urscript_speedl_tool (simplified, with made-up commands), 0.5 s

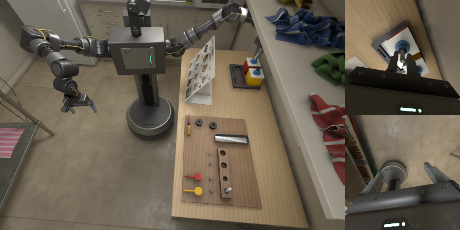R -483 795 539, 0 100 0, -100 0 -7, 110. L 634 771 1036, 0 100 -1, 67 0 -74, 22. Base. Camera 949, 2 84 55, 100 -2 0

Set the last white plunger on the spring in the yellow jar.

right: speedl(in_tool([0.000, 0.000, 0.000, 0.00, 0.00, 0.00]), a=5)
right: rq_move(0)
left: speedl(in_tool([-0.001, 0.000, -0.079, 0.00, 0.00, 0.00]), a=5)
left: rq_move(204)
set_base([0.000, 0.000, 0.000])
